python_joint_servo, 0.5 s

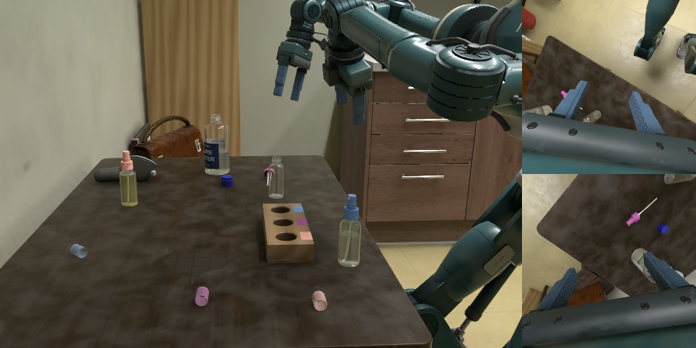R joints -2 102 7 108 104 -76 59, 413 -430 918, 25 10 -96, 61 76 24, 100. L joints 86 7 -72 90 -76 85 -92, 368 -118 931, -25 -41 -88, -12 91 -39, 65. Torso joints 266. Base. Camera 773 872 1111, -21 -93 -29, -98 22 0
right.servo_j([-0.026, 1.774, 0.124, 1.889, 1.811, -1.324, 1.029])
right.gripper.move(0.100)
left.servo_j([1.493, 0.119, -1.251, 1.570, -1.335, 1.487, -1.609])
left.gripper.move(0.065)
torso.move(0.266)
base.move(0.000, 0.000, 0.000)

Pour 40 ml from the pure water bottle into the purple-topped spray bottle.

right.servo_j([-0.007, 1.518, 0.040, 1.885, 1.571, -0.962, 1.912])
left.servo_j([1.168, 0.173, -1.181, 1.692, -1.328, 0.880, -1.344])
left.gripper.move(0.062)
